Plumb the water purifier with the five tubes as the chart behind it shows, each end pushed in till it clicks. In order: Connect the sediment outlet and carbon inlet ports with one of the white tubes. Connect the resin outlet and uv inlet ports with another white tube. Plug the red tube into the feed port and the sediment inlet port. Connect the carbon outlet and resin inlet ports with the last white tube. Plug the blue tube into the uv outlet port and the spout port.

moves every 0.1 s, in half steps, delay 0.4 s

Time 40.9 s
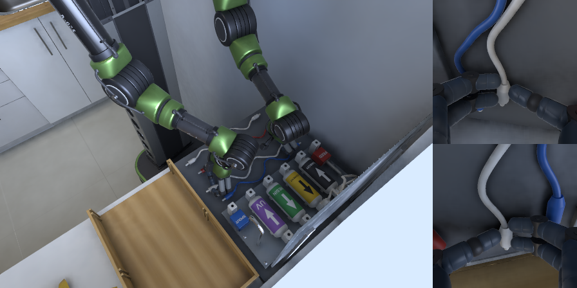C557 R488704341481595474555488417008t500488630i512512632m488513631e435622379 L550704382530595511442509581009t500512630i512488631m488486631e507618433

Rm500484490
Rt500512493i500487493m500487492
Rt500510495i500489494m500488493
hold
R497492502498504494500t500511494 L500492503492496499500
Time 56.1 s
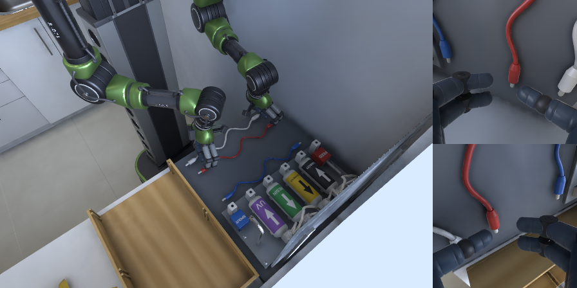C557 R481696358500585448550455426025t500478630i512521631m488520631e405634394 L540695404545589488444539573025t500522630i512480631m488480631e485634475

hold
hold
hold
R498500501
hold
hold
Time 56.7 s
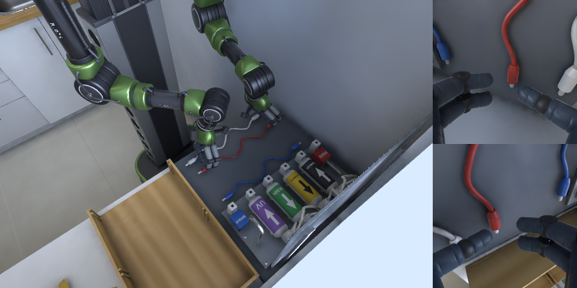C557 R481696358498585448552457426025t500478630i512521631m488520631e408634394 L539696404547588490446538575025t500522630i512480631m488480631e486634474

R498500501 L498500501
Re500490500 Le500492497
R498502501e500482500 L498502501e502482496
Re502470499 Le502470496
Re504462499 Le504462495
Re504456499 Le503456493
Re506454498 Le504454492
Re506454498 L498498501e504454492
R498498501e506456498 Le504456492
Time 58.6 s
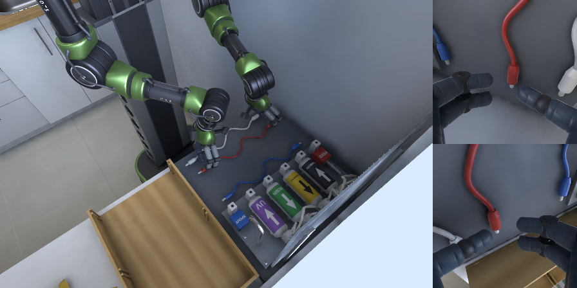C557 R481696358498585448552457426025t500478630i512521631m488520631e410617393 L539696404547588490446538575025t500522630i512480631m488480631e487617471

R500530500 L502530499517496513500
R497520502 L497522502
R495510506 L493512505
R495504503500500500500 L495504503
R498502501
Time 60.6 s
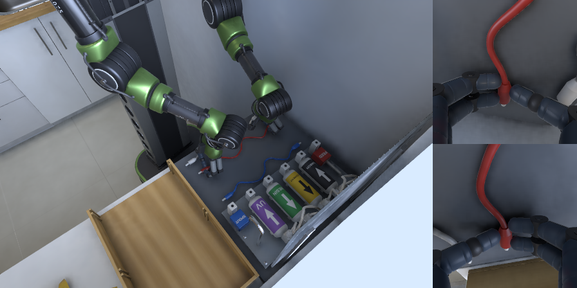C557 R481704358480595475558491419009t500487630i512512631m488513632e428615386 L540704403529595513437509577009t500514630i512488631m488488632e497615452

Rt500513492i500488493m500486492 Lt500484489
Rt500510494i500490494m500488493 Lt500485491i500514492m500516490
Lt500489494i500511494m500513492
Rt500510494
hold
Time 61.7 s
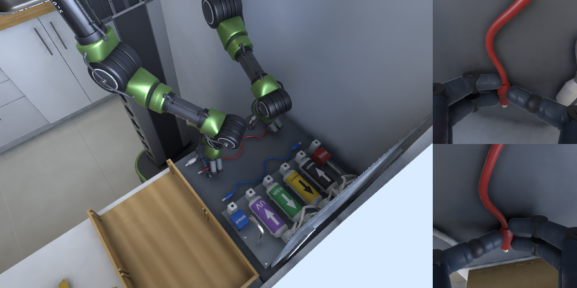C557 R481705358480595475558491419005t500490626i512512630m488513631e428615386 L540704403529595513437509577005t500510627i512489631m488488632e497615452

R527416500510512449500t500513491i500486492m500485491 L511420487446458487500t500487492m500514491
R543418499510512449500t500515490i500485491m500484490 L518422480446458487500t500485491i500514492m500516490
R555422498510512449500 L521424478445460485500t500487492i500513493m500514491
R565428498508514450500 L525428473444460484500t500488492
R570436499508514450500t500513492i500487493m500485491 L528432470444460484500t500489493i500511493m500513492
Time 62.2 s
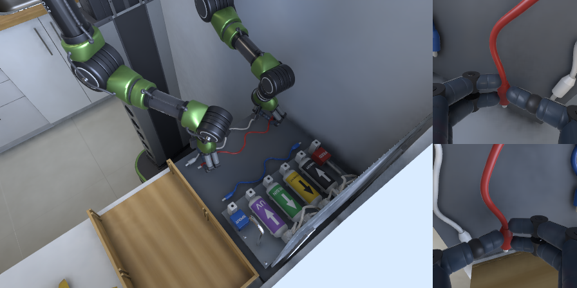C557 R482693358502598480549482415005t500490626i512512630m488513631e414617391 L540694403532595494423529557005t500510627i512488631m488488632e490617466

R578442498507514448500t500512493i500488493m500487492 L530436466444460484500
R584450497507512448500t500511494i500489494 L533442464442462485500t500487492i500513492m500514491
R589460493507514448500t500512492i500487492m500486491 L536448462443462486500t500486490i500514491m500516489
R593470492507514448500t500514491i500486492m500484491 L538456460442462488500t500484489i500516490m500517489
R599482493508514445500t500515490i500485491m500484490 L541464458440462489500
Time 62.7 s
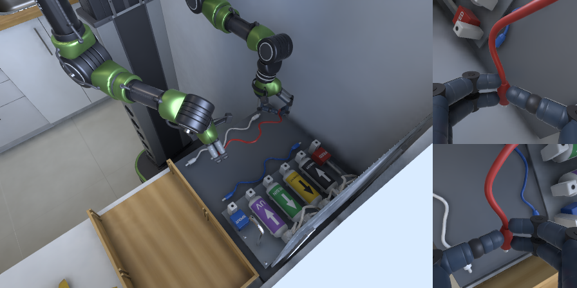C557 R495677358536592485532473409005t500490626i512512630m488513631e406617395 L545678397547583470416553515005t500510627i512488631m488488632e481617479

R600490492506516447500 L543474457440464489500
R602500491506518447500 L546484457440464491500
R602510491507522448500 L549494455441464493500
R599524491509528447500 L552508456439466497500
R592532491509532447500 L552524456440468499500
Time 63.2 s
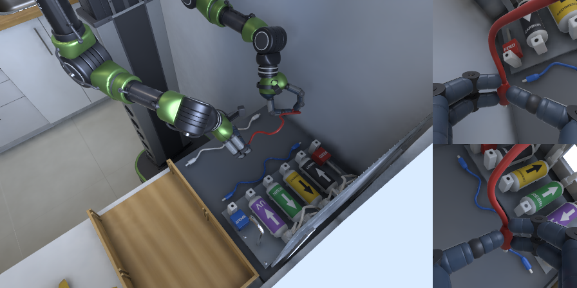C557 R515668357567573484511469405005t500490626i512512630m488512632e407617394 L554667387565562456424556467005t500510627i512488631m488488632e476616484

R569534490509534454500 L547536466448474500500
R547532491509536464500 L540544476461480501500
R533530494509534471500 L534546483470484502500
R520528498509534479500 L528546487475488503500t500486491i500514491m500516490
R512522499507532483500 L523544491479492505500t500489494i500511493m500513492
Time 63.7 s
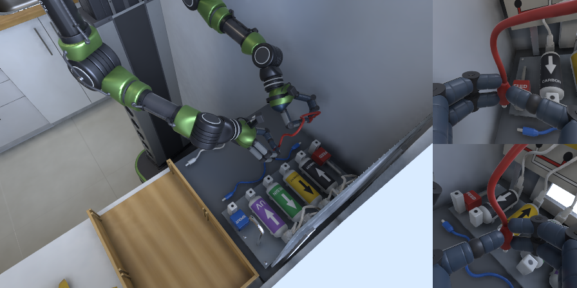C557 R538670354586544474483476404004t500491626i512512630m488512632e414617390 L565665377579539452440534428005t500510627i512488631m488488632e478616481

R503516500505524489500 L517534496485496503500
R500508500t500513492i500487492m500485491
Rt500510495i500489494m500488493 L502506499
hold
hold
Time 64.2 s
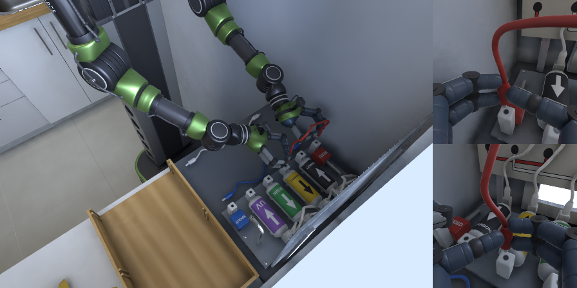C557 R546676352585527454455489411004t500491626i512512630m488512632e421616389 L573675373584529454449514415005t500510627i512488631m488488632e485617473

Rt500510494
R498500501
R498504501 L497502500
R497508500500502500500 L496506501499498498500
R496510501 L496508501
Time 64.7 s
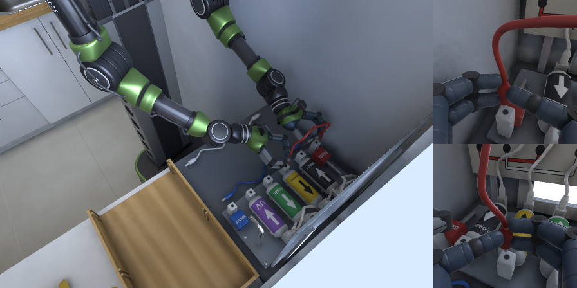C557 R546677352582526450450491414005t500490627i512512631m488512632e422616389 L574677372584528454449511415005t500510627i512488631m488488632e487617470

R496512501 L496510501
R496514501 L497512502
R497514500 L497512502
R500512500 L498512501
R500512500 L498514501
R498512501 L498514501
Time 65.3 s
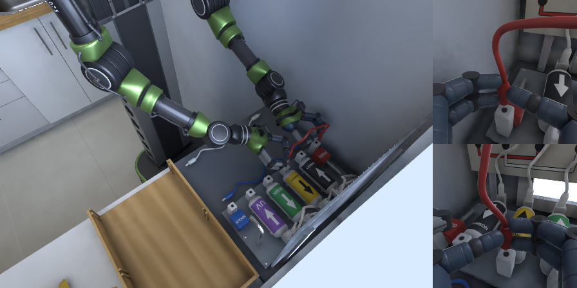C557 R546679351582526449450491414005t500490627i512512631m488512632e423616389 L574679372585527454450511414005t500510627i512488631m488488632e488617470

R497516502t500511493i500488493m500487492 L498514501
R497518502t500513492i500487492m500485491 L497516502t500487492i500513492m500514491
R497522502t500514490i500485491m500484490 L497518502t500486490i500514491m500516489
R497520502t500515490 L498518501t500484488i500516490m500517488
R496524501 L497522502t500484489
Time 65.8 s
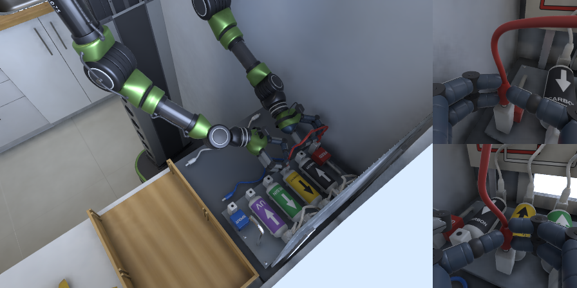C557 R546682351582526449449491414005t500490626i512512631m488513632e425616388 L574682372585527454450511414005t500510627i512488631m488488632e489617468

R494526502m500483489 L497526502
R494530502 L498528504
R496528501 L496532505
R503502498501500502500 L503502498500500500500
R503502498501500502500
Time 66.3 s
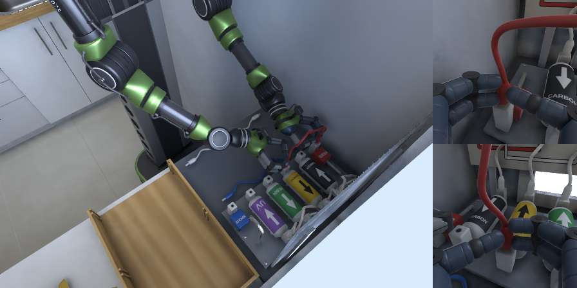C557 R546683352582525449450491414005t500491626i512512631m488513632e427615387 L573683372585526454450511414005t500509626i512488631m488487632e490617467

hold
R502502499
hold
hold
R500500500
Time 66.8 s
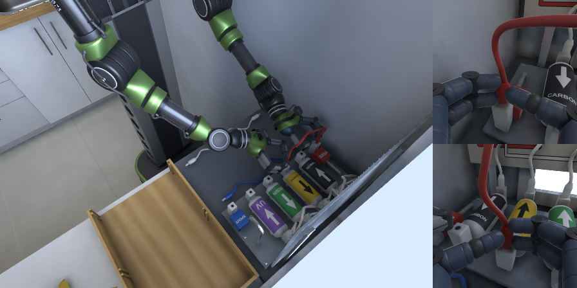C557 R546684352582525449450490414005t500491626i512512631m488513632e428615387 L573683372585526454450511414005t500509626i512488631m488487632e490617467

hold
hold
hold
R500500500
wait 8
Rt500512492i500487492m500486491
Rt500502498i500496496m500495495
Rt500491502i500505499m500505498
Rt500488503i500508500m500508499
Rt500487504i500509500m500508500
Ri500506501
Rt500497501i500502500m500502500
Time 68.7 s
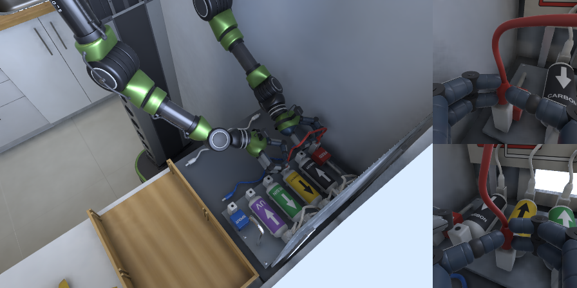C557 R546684351582525449450491414006t500490626i512513630m488513631e427615387 L574683372585526454450511414005t500509626i512488631m488486632e490617467

Rt500501500
Rt500501500
hold
hold
hold
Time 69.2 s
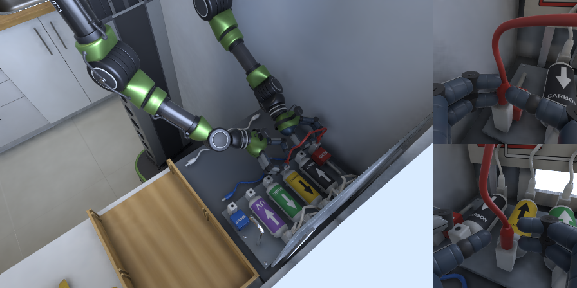C557 R546684352582525449450491414026t500478630i512521630m488521630e427615387 L574683372585526454450511414005t500509626i512488631m488486632e490617467

L503500500
L501500502
L501504502
L500510500
L498514501
L500518503
L500524503
L498528504
L498532504
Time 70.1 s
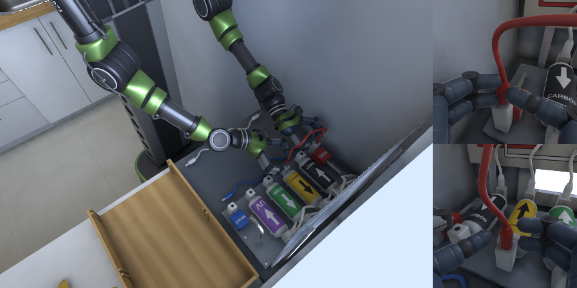C557 R546684351582525449450491414026t500478630i512521630m488521630e427615387 L574683372585526454450511414005t500509626i512488631m488486632e490617467

L498532504
L496534505
L502502499501500502500
L501500502
hold
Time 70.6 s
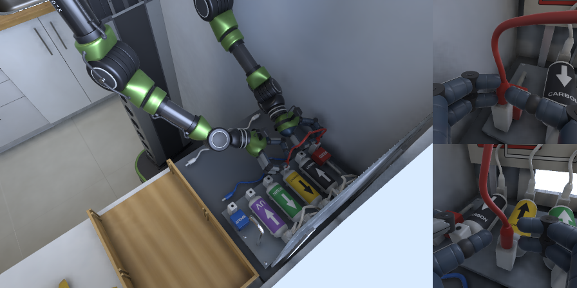C557 R546684352582525449450491414026t500478630i512521630m488521630e427615387 L574684372585525453450511414005t500508626i512487631m488486632e491617466

hold
hold
hold
L498502501t500486490i500516490m500519489
R497500502 L497500502501500502500t500492494i500511493m500513492
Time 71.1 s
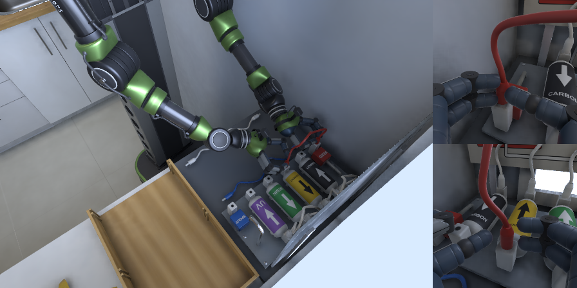C557 R546684351582525449450491414026t500478630i512521630m488521630e427615387 L574684372585526453449511414005t500508626i512487631m488486632e490618466

R497498502 Lt500503500i500501497m500502496
R495498503500498500500 L495500503t500512503i500493499m500494498
R492496503498498501500 L493500505t500514504i500492500m500492499
R489496505498496501500 L489498505502502499500t500513504i500492500
R475490513498492504500 L481492511504506499500t500505502i500496501m500496501
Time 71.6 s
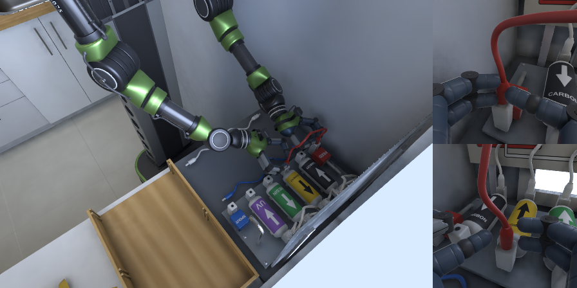C557 R546684351582525449450491414026t500478630i512521630m488521630e427615387 L574684372585526453449511414005t500509626i512487631m488486632e490617467

R459486525496486508500 L467488519512510499500i500499500m500499500
R431480537493478515500 L444482532519516499500t500499500
R406476548491472521500 L425480544526522496500
R387476549490470527500 L411480554532528497500
R378478550489472533500 L407482559539532496500
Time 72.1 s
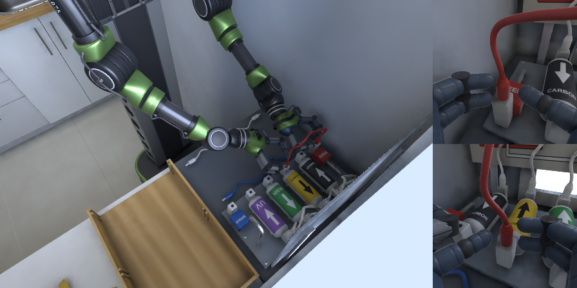C557 R545684352583526451452490413026t500478630i512521630m488521630e424616388 L572684373584527453448512415027t500523630i512479630m488479630e489617468

R374482544488474538500 L408486564543534499500
R373486539489476543500 L412492566549534499500
R373492532489476547500 L414498569553536502500
R372498528490478551500 L417502569556538506500
R378504521488478555500 L426506568559540510500
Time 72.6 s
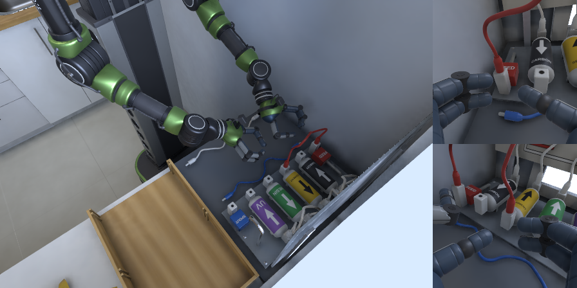C557 R526679362586537465472478407026t500478630i512521630m488521630e401617396 L557681381575535445435528429026t500522630i512479631m488479630e476616483

R384512514486480557500 L435510567559540514500
R397518507488482558500 L445514561559538517500
R407524500488482558500 L455520554560538519500
R420528495488482558500 L468524548560540521500
R430534491489482560500 L476526542560542521500
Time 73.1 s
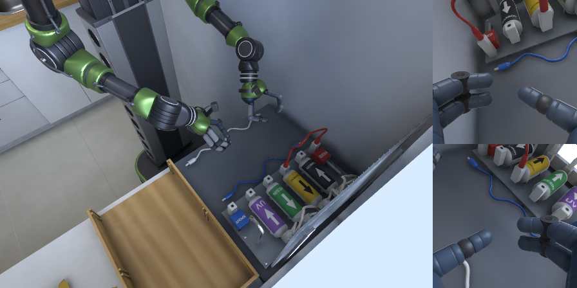C557 R498678370574563476499466406026t500478630i512521630m488521630e384614407 L538680396559559444419547465026t500522630i512479631m488479630e466612495

R443538489487484561500 L483528534558544520500
R453540487487484561500 L488530528558544515500
R466540487484484560500 L494532519556546509500
R476540487486484559500 L498534514556548502500
R489536491486484557500 L499532506553548492500
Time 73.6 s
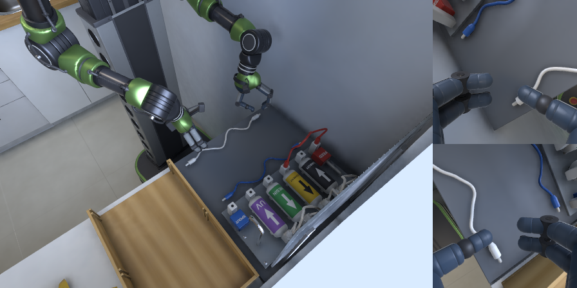C557 R477684370545586477527462411026t500478630i512521630m488521630e382613407 L528685408535586462410542510026t500522630i512479631m488479630e469613491

R497532492488484553500 L498528501550548481500
R503526498490488541500 L498522497541540478500
R503518500493492532500 L497516495531532478500
R501508502496496518500 L496508498518518484500
hold
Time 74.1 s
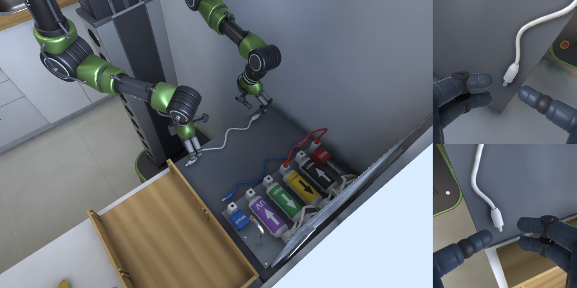C557 R469692367508595470552471420026t500478630i512521630m488521630e394616398 L526692414524597491419525553026t500522630i512479631m488479630e481617480

R500500503
L498500501
hold
hold
hold
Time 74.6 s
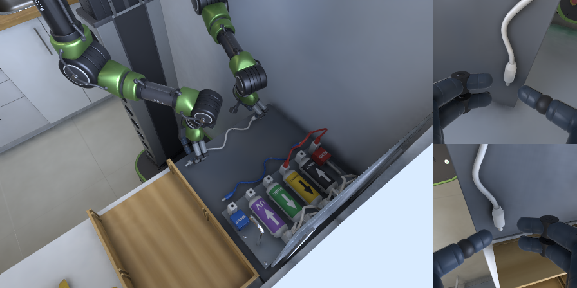C557 R469696366489593465562479424026t500478630i512521630m488521630e406617394 L527696413536593505436521574026t500522630i512479631m488479630e486617474

R500512500506500505500 L499512498503504505500
R500524500513500511500 L499526498509506509500
R502534499515500514500 L500536497514506512500
R503536500513500511500 L500538497514502512500
R501532502509500506500 L500534497510502510500
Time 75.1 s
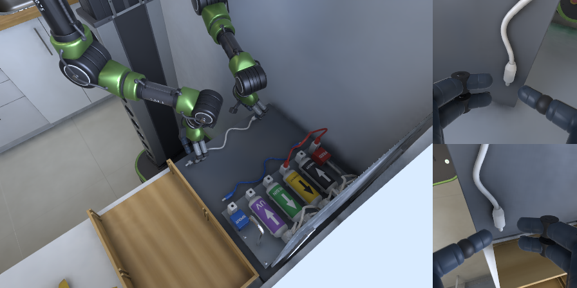C557 R469696366489593466562479424026t500478630i512521630m488521630e406617394 L527696413536593506436521574026t500522630i512479631m488479630e486617474

R498526501 L498526501
R497514502 L498514501
hold
L498502501
hold
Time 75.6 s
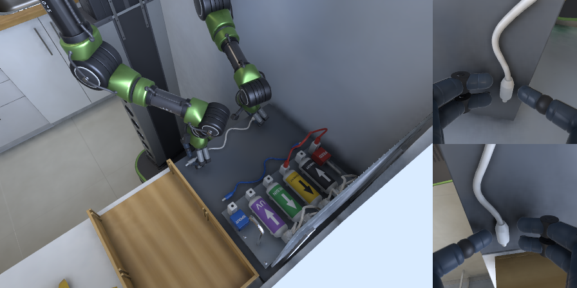C557 R470703366482595474563491423026t500478630i512521630m488521630e414617392 L527703413529595512437509577026t500522630i512479631m488479630e489617467

hold
Rt500504500i500495500m500495500 Lt500496500i500505500m500505500
hold
Ri500495500m500495500 Li500505500
Rt500504501i500495500m500495500 Lt500496501i500505500m500505500
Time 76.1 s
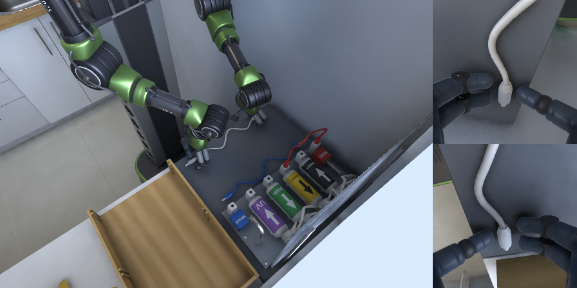C557 R469704367482595475563492423025t500479629i512521630m488521630e415617391 L526704413529595513437509577025t500521629i512479631m488479630e489617465

Rt500504501i500495500m500495500 Lt500496501i500505500m500505500
Rt500504501i500495500m500495500 Lt500496501i500505500
Rt500504500i500495500m500495500 Lt500496500i500505500m500505500
Rt500499500i500495500m500501500 Lt500501500i500505500m500499500
Rt500507496i500496498m500495497 Lt500496498i500503499m500503499
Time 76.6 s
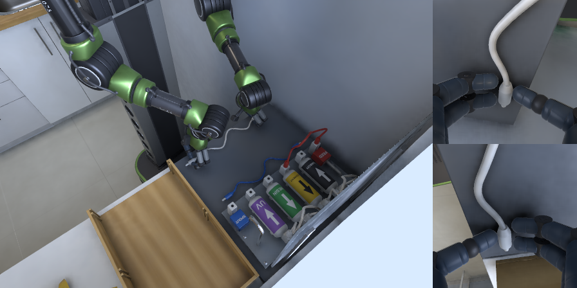C557 R469705367482595474563491423012t500485629i512514630m488514631e415617391 L527705413529595513437509577012t500515629i512486630m488486630e489617465

Rt500514490i500491494m500489493 Lt500488493i500508495m500509495
Rt500519485i500487491m500485490 Lt500481487i500513492m500514492
Rt500516488i500487492m500485491 Lt500481486i500514491m500516491
Rt500511494i500490495m500488494 Lt500484489i500513492m500515491
Rt500510495 Lt500489494i500511494m500513493
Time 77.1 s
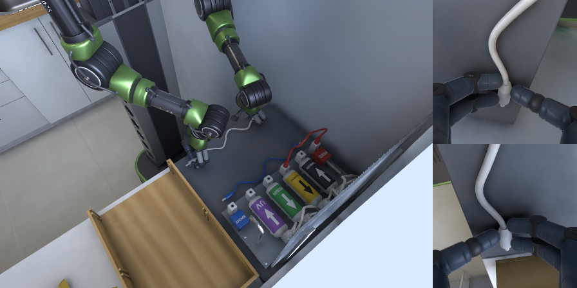C557 R469704367482595474563491423007t500487629i512511630m488513631e415617391 L527704413529595512437509577008t500514629i512490631m488487631e489617465

Lt500490494m500512493
hold
hold
R497486500500504493500 L500488503490490503500
R496470501502508482500 L501472504479482505500
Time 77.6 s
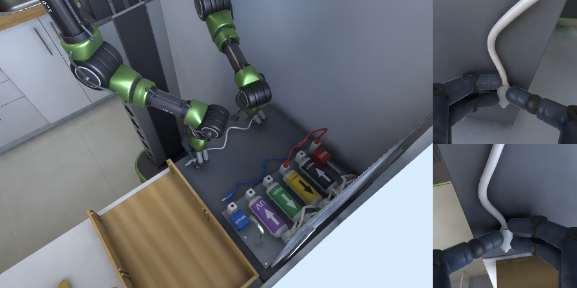C557 R469705367482595474563491423005t500490626i512511630m488512631e414617391 L527705413529595512437509577005t500510627i512489630m488488632e489617465

R497446500504514468500 L502452503464470508500
R503426498506518457500 L505434497455462510500
R517410493507522451500 L510420483450458509500
R531402485508524445500t500512493i500488493m500487492 L518412470449456504500t500489493i500512493
R551402478508524443500t500514491i500486492m500486491 L528412453448456500500
R563404472507524441500t500515490i500485491m500484490 L534416441449454497500t500487492i500513492m500514491
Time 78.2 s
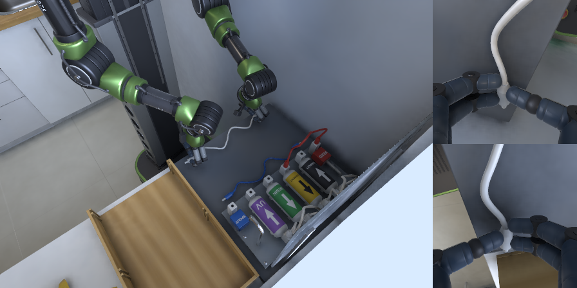C557 R470699366492597477557485419005t500490626i512512631m488512631e408618393 L527700413524597502428516568005t500510627i512489631m488488632e487618471

R578412468509524440500 L540422429449456494500
R588424464509524440500 L544430424450458492500
R595438461507524441500 L549440418449460490500t500486490i500515491m500515490
R602450457507524441500 L551452414447460488500t500485489m500516489
R606466456507524441500 L555464412445462488500m500516490
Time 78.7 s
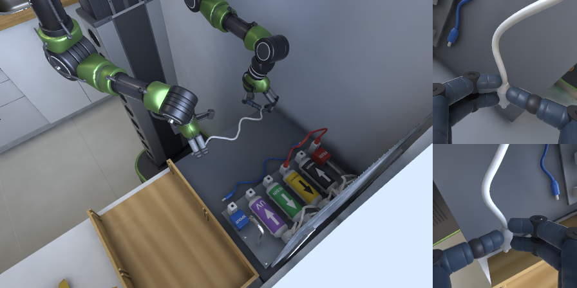C557 R480679363528594480533471410005t500490626i512511631m488513631e395616400 L532682403526593474411534531005t500510626i512489631m488488632e480617480

R611480455508524443500 L556476410443462489500t500485490
R609496456508526443500 L556488413439464490500
R607510458506526444500 L555500416438466493500
R599524459506526444500 L552512426437468494500
R590534465506526447500 L548522433436472497500
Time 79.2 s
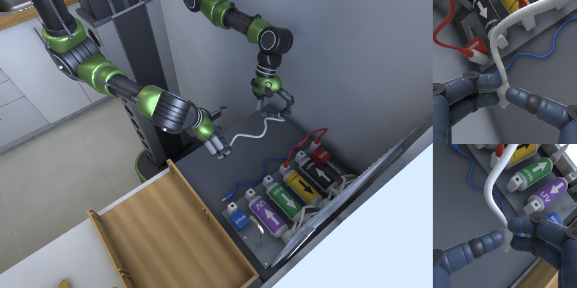C557 R502667354562575477503469405005t500490626i512511631m488513631e398617401 L543670384543576452411543488005t500510626i512489631m488487632e479617480

R574542469507528448500 L540532446438474500500
R561548476507530451500 L535538460441476503500
R539546482505528459500 L527538476447480506500
R522540489504524468500 L519534489457484506500
R508526497502516479500 L510524497472490503500t500486491
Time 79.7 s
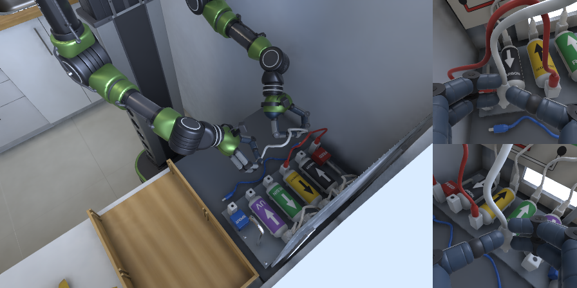C557 R525669344582547467474479406004t500491626i512512631m488512631e405617395 L555671366559548435419531450005t500509626i512489631m488487632e482617476

R500514500500508490500 Lt500489494i500512493m500513492
Rt500511494i500488493m500487492 Lt500490495m500512493
Rt500510495i500489494m500488493
Lt500490494
Rt500510494
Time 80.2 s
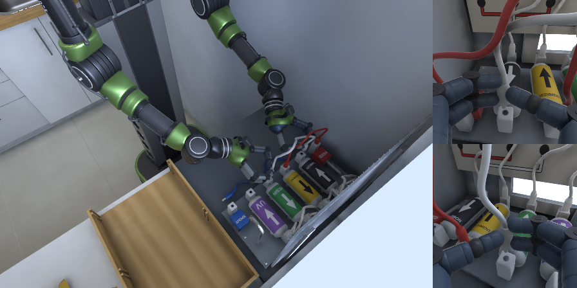C557 R532677340584527453454492412004t500491626i512512631m488512632e413617390 L560677362566529431426509433005t500509626i512489631m488487632e487617470

L497500500498500501500
R497504502499500498500 L496504501497500500500
R495510503496500498500 L496508501
R495512503495500496500 L496512501499502498500
R497512502 L496512501
